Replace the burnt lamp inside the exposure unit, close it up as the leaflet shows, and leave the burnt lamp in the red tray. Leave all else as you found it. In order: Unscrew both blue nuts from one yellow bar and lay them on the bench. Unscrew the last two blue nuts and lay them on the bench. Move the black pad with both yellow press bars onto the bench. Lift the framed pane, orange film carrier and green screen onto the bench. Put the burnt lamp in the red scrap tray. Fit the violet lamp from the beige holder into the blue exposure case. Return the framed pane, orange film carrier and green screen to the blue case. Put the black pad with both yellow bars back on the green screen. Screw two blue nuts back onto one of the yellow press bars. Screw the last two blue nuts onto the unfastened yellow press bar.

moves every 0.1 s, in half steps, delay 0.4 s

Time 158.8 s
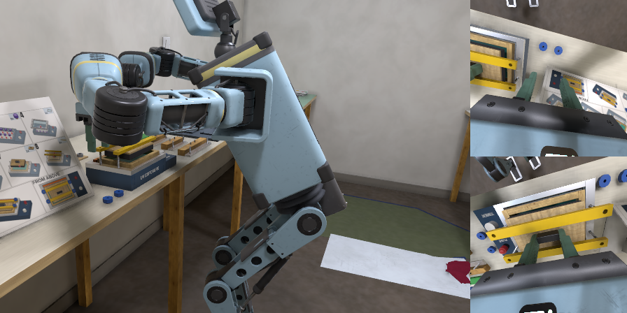C517 R420587541500600500467500406039e432526617 L413579497500600500468500405047e447539429

hold
R499498502
R499500502
R499504502
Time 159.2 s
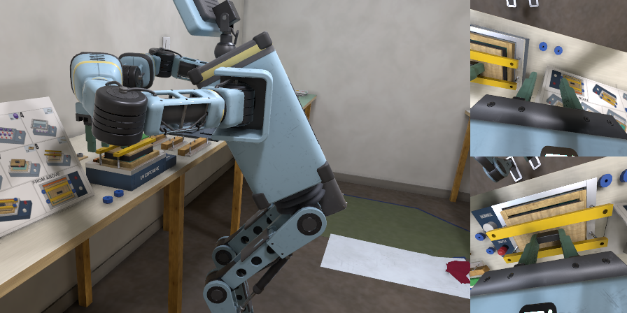C517 R420588542500600500467500406039e432527617 L413579497500600500468500405047e447539429

R499506502
R499508502
R500510500
R500510500
R500510500
R500508500
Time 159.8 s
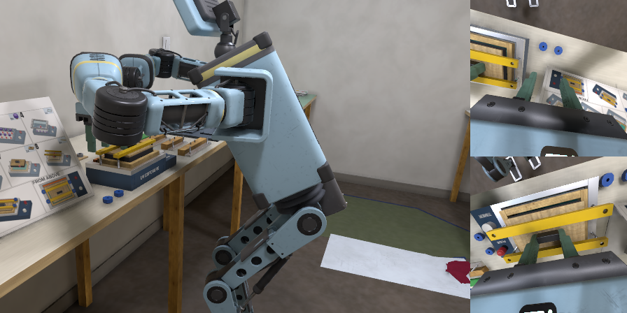C517 R420589542500600500467500406039e432528618 L413579497500600500468500405047e447539429

R500508500
R500506500
hold
R500498500
